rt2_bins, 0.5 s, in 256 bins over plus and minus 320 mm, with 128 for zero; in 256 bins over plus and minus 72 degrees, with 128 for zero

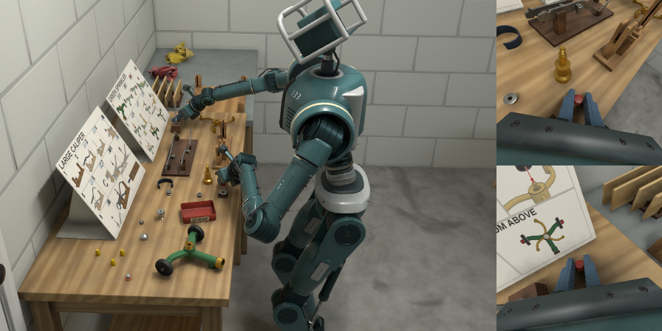R 605 -591 16, 73 -26 -64, -34 -94 1, 18. L 357 -81 23, 40 -59 -70, -82 -57 1, 18. Base. Camera 212 1667 1111, 3 -86 -51, -100 -4 1

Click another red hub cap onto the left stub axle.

0 117 138 151 135 132 124 234 131 143 145 125 144 144 234 128 128 128
